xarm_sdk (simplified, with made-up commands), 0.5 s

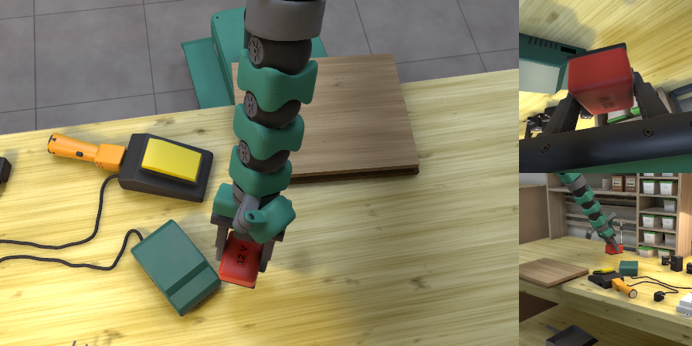R 717 -288 106, 43 -25 -87, 50 86 0, 60. Camera 952 -366 973, -39 15 -91, 27 96 4
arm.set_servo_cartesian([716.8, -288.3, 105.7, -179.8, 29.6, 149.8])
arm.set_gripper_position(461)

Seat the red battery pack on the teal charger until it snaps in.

arm.set_servo_cartesian([710.8, -298.1, 110.4, -180.0, 29.7, 154.9])
arm.set_gripper_position(384)
